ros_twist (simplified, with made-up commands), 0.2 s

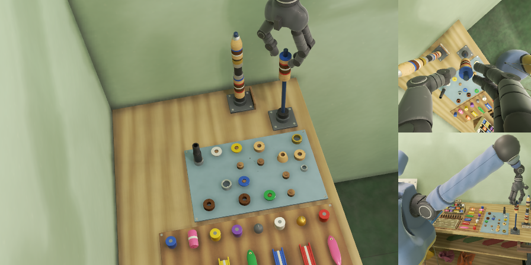R 517 -734 277, 0 0 -100, -79 61 0, 37, tips 0 -30 177, 15 29 178, -15 29 178. Base. Camera 696 201 1220, 5 -60 -80, -99 6 -11

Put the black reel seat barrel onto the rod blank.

twist: {linear: {x: 0.001, y: 0.004, z: 0.025}, angular: {x: 0.00, y: 0.00, z: 0.00}}
gripper: {position: 0.037}
thumb: {thumb_x: 0.000, thumb_y: 0.000, thumb_z: 0.000}
index: {index_x: 0.000, index_y: 0.000, index_z: 0.000}
middle: {middle_x: 0.000, middle_y: 0.000, middle_z: 0.000}
cmd_vel: {linear: {x: 0.000, y: 0.000}, angular: {z: 0.00}}
